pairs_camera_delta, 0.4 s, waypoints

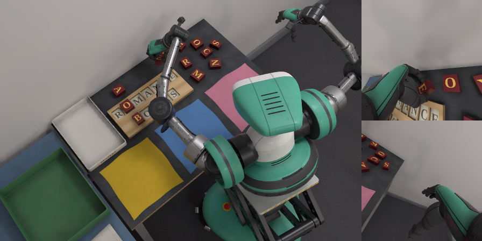R 455 -392 1663, 4 44 90, -47 -79 40, 96, tips 15 -12 123, 21 106 124, 4 106 125, -13 107 122, -28 104 102. L -100 -285 1742, 1 52 85, 96 22 -15, 25, tips 15 -25 124, 24 -65 125, 7 -64 126, -10 -43 56, -22 -42 51. Base. Camera 1520, -4 -44 -90

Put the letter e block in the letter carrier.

R: position x=+0 y=+0 z=-1 rotation rx=+0.1 ry=+0.0 rz=+0.0 | L: position x=+26 y=+22 z=-17 rotation rx=-1.5 ry=-11.7 rz=-23.6 grip=-14 thumb thumb_x=+1 thumb_y=-18 thumb_z=-5 index index_x=-1 index_y=+9 index_z=-3 middle middle_x=+0 middle_y=+10 middle_z=-4 ring ring_x=+0 ring_y=+0 ring_z=+0 little little_x=+1 little_y=+1 little_z=+1 | base forward=+0 left=+0 turn_left=+0.0
